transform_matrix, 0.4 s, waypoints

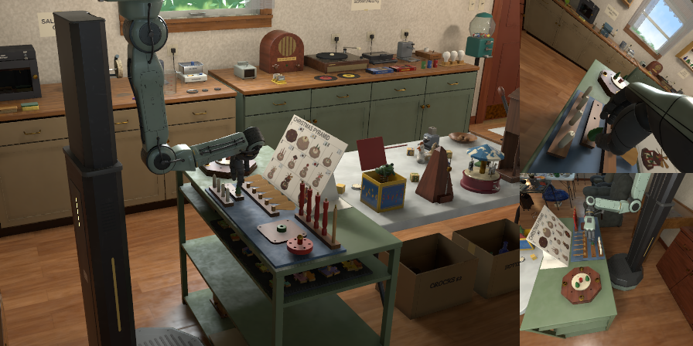R 458 111 895, 3 11 -99, 26 96 11, 30, tips 20 31 148, 31 81 150, 8 80 150, -13 48 80. Base. Camera -529 -1707 1772, 47 79 -38, 86 -51 1
matrix: -0.965 0.262 0.033 0.458 0.264 0.958 0.108 0.111 -0.003 0.113 -0.994 0.895; gripper: 0.030; thumb: 0.020 0.031 0.148; index: 0.031 0.081 0.150; middle: 0.008 0.080 0.150; ring: -0.013 0.048 0.080
base: 0.000 0.000 0.000

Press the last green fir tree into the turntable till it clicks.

matrix: -0.965 0.262 0.033 0.458 0.264 0.959 0.107 0.110 -0.004 0.112 -0.994 0.870; gripper: 0.020; thumb: 0.020 0.036 0.148; index: 0.031 0.074 0.150; middle: 0.008 0.075 0.150
